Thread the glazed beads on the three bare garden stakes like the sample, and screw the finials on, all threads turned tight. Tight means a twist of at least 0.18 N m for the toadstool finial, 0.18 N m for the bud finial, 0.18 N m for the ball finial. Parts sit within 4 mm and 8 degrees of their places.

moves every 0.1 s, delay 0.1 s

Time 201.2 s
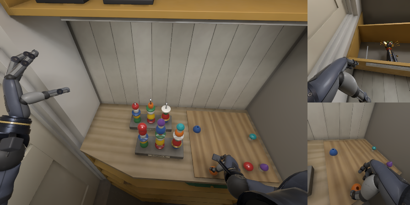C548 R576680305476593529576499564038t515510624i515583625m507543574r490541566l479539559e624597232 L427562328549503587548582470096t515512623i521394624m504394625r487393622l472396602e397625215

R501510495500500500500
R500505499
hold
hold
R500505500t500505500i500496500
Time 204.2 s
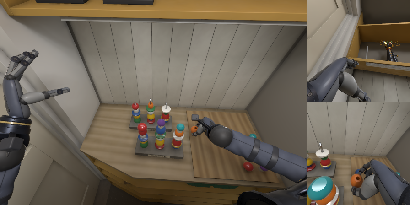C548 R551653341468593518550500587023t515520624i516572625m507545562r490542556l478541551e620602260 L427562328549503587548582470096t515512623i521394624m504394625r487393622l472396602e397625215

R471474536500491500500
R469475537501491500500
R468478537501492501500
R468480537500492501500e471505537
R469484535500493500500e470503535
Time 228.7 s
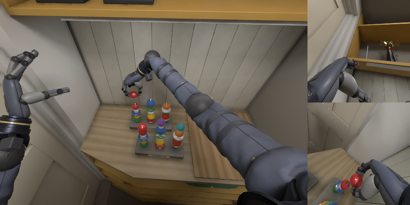C548 R473633381500600500400500497040t515517624i524573626m507573625r490543556l478541551e538590319 L427562328549503587548582470096t515512623i521394624m504394625r487393622l472396602e397625215

hold
hold
R500500501
Rt502512499
hold
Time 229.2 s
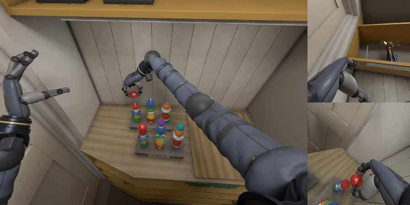C548 R473633382500600500400500497040t515517624i524573626m507573625r490543556l478541551e538590319 L427562328549503587548582470096t515512623i521394624m504394625r487393622l472396602e397625215

hold
hold
hold
R500505498
R500511497
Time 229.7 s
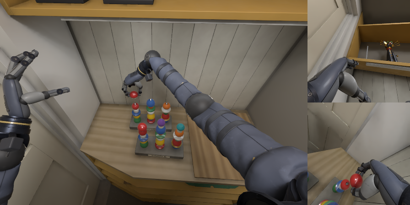C548 R473633382500600500400500497040t516517625i524573626m507572625r490543556l478541551e538589319 L427562328549503587548582470096t515512623i521394624m504394625r487393622l472396602e397625215

R500516498
R500517499501500500500
R500515499
R500512500
R500509500
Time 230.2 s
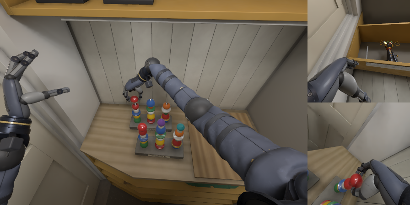C548 R473642381500600501400500497040t516517625i524573626m507572625r490543556l478541551e537593317 L427562328549503587548582470096t515512623i521394624m504394625r487393622l472396602e397625215

R500506500
R500504500t500513498
R500504500
hold
hold
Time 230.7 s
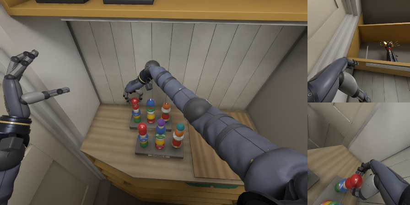C548 R473645381500600501400500497040t516517625i524573626m507572625r490543556l478541551e536593317 L427562328549503587548582470096t515512623i521394624m504394625r487393622l472396602e397625215

R499499500
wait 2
R499500500
R499501500500502500500
R500502500500516500500
R500502500500531500500
R500502500500540500500
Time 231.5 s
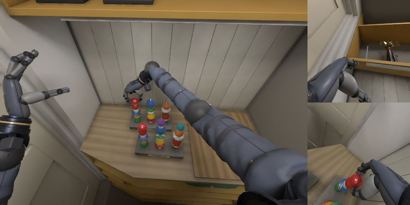C548 R473645381501600501400501507040t516517625i524572626m507572625r490543556l478541551e538596316 L427562328549503587548582470096t515512623i521394624m504394625r487393622l472396602e397625215

R500503501500545500500
R500503501500546500500
R500502500500547500500
R500502500500547500500
R500502501501547500500
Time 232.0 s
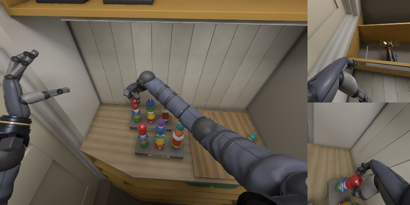C547 R473645381501600500437501578040t514517625i524572626m507572625r490543556l478541551e544609308 L427562328549503587548582470096t515512623i521394624m504394625r487393622l472396602e397625215

R500502501501548500500
R500502500500548500500e471492499
R499502500500547500500e475477511
R499503500500547499500t504513498i499495499e473465517
R500502500500543499500e470462514
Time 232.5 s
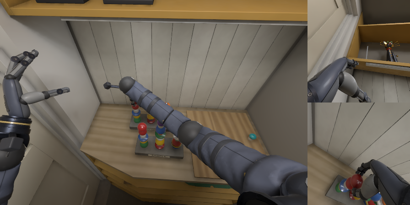C547 R473645381500600499521501598040t513517624i524572625m507572625r490543556l478541551e531607307 L427562328549503587548582470096t515512623i521394624m504394625r487393622l472396602e397625215

R501502500500537499500e468464509
R500502500500533499500e463462503
R500501500500524500500
Rt505513498
hold
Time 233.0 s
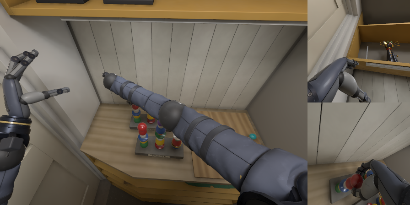C547 R474645381500600499576500565040t514517624i523572625m507573625r490543556l478541551e514588311 L427562328549503587548582470096t515512623i521394624m504394625r487393622l472396602e397625215

hold
Rt504512498
Rt502506499i500497499m500497499
R499501501500496500500t499500500i500501500m500501500e507500504
R499500502501484500500t499498500i500502500m500502500e528506512
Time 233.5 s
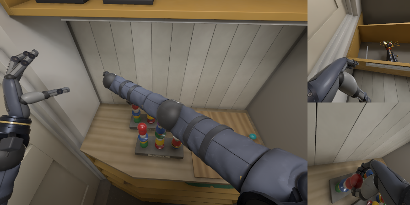C547 R474645381500600499576501565041t515517624i524573625m506573625r490543556l478541551e515588311 L427562328549503587548582470096t515512623i521394624m504394625r487393622l472396602e397625215

R499500501501473500500t500497500i500503500m500503500e544509517
R501501499499466500500t501496500i500504500m500503500
R502500499499460500500i500504500m500503500
R501499499500455501500t500499500i500504500m500503500r500499502l500499501e552506509
R500500499500452501500r500498506l501498505
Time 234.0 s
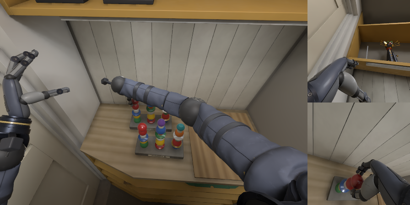C548 R473645381501600500534500594050t515513624i524578625m506577625r490543556l478541551e535592317 L427562328549503587548582470096t515512623i521394624m504394625r487393622l472396602e397625215

R500500499500451501500t500501500i500501500m500502500r500499504l500499504
R500500500500452500500l500499503e535494504
R500499501500453500500t500501500r500498504l500500502
R500499501499457501500
R501499501499461501500l501500502
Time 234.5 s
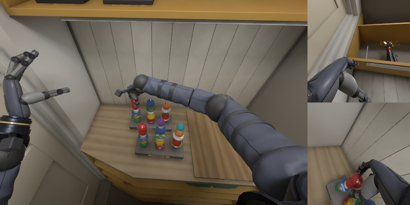C548 R473645380501600500446501584051t515513624i524580625m506580625r490541561l478539556e556591320 L427562328549503587548582470096t515512623i521394624m504394625r487393622l472396602e397625215

R501499502500463501500r500500502
R500499502500464501500l500500502
R500500501500465501500l500500502
R499500500500469501500r500501501
R499500500500474500500
